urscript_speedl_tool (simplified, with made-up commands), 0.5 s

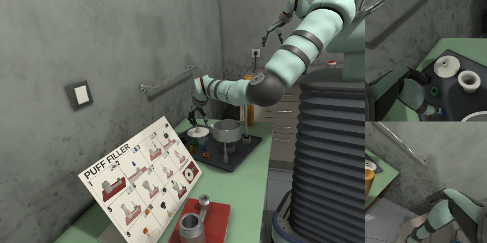R 478 91 1164, 0 100 0, -74 0 68, 81, tips 13 -10 103, 18 89 104, 3 90 105. L 32 364 847, 21 98 3, 73 -14 -67, 56, tips 13 -5 104, 18 -73 105, 3 -74 105. Base. Camera 489, -5 38 92, 99 13 0

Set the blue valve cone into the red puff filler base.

right: speedl(in_tool([0.001, 0.000, 0.000, 0.00, 0.00, 0.00]), a=5)
right: rq_move(0)
right: set_thumb([0.000, 0.000, 0.000])
right: set_index([0.000, 0.000, 0.000])
right: set_middle([0.000, 0.000, 0.000])
left: speedl(in_tool([-0.058, 0.031, 0.102, -0.06, 0.09, 0.00]), a=5)
left: rq_move(202)
left: set_thumb([0.001, -0.029, -0.004])
left: set_index([0.000, 0.024, -0.002])
left: set_middle([0.000, 0.019, -0.002])
set_base([0.000, 0.000, 0.000])
